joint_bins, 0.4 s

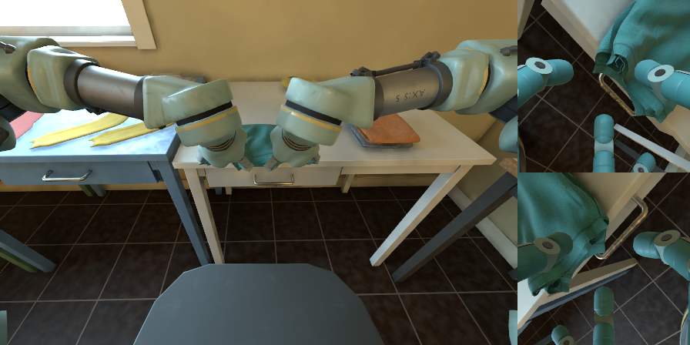R joints 113 25 -96 127 -144 108 59, 496 -68 877, 63 0 -78, -77 -16 -62, 54, tips 0 -36 147, 30 17 147, -30 18 147. L joints 113 25 -97 127 -144 107 60, 496 68 878, 63 0 -77, 76 -15 63, 55, tips 0 36 146, 30 -18 147, -31 -17 147. Torso joints 142. Base. Head 0 43. Camera 108 0 1182, 73 0 -68, 0 -100 0

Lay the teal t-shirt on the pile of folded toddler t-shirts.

121 118 109 139 82 134 172 104 128 128 128 128 128 128 128 128 128 118 120 112 139 81 136 169 104 128 128 128 128 128 128 128 128 128 128 128 128 128 128 128
